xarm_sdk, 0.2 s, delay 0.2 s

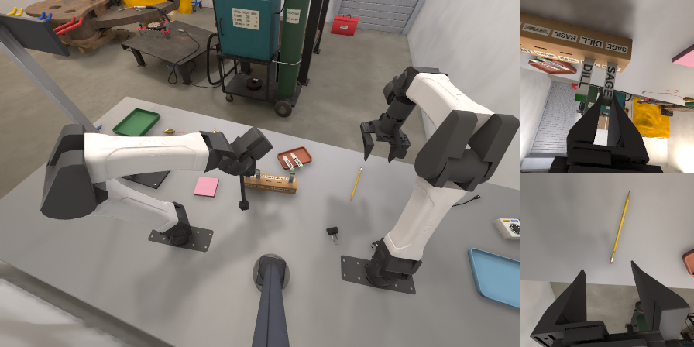R 396 -297 121, -4 -2 -100, -9 100 -2, 75. L 287 129 100, 72 3 -70, -5 100 0, 15. Camera -89 13 634, 56 11 -82, 19 -98 0
right.set_servo_cartesian([396.5, -296.9, 121.2, -178.8, -2.1, -174.6])
right.set_gripper_position(850)
left.set_servo_cartesian([287.5, 129.2, 99.6, -179.8, 45.9, -177.2])
left.set_gripper_position(170)

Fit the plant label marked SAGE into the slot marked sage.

left.set_servo_cartesian([287.8, 129.4, 99.8, -179.8, 45.9, -177.2])
left.set_gripper_position(352)
